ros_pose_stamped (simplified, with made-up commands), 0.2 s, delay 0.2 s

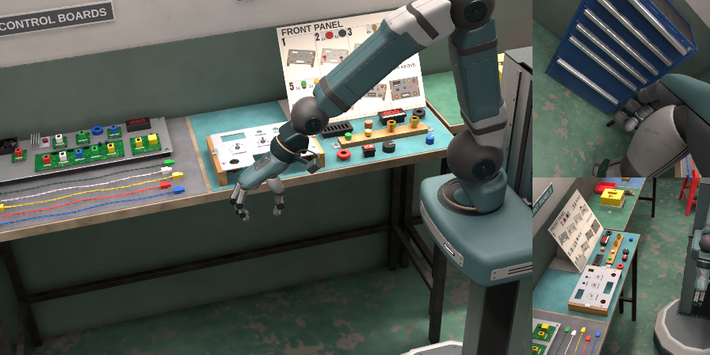R 514 -42 198, -1 1 -100, 99 -14 -1, 49, tips 15 15 124, 21 79 125, 4 79 125. Base. Camera 742 1171 1117, -16 -81 -56, -97 24 -6
pose: {position: {x: 0.5138, y: -0.0424, z: 0.1980}, orientation: {x: -0.754, y: -0.656, z: -0.001, w: 0.005}}
gripper: {position: 0.0494}
thumb: {thumb_x: 0.0153, thumb_y: 0.0146, thumb_z: 0.1241}
index: {index_x: 0.0210, index_y: 0.0787, index_z: 0.1252}
middle: {middle_x: 0.0041, middle_y: 0.0792, middle_z: 0.1249}
base: {forward: 0.0000, left: 0.0000, turn_left: 0.000}

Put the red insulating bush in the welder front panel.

pose: {position: {x: 0.5122, y: -0.1397, z: 0.1899}, orientation: {x: -0.816, y: -0.579, z: -0.001, w: 0.001}}
gripper: {position: 0.0498}
thumb: {thumb_x: 0.0154, thumb_y: 0.0141, thumb_z: 0.1242}
index: {index_x: 0.0210, index_y: 0.0790, index_z: 0.1252}
middle: {middle_x: 0.0042, middle_y: 0.0794, middle_z: 0.1250}
base: {forward: 0.0000, left: 0.0000, turn_left: 0.001}
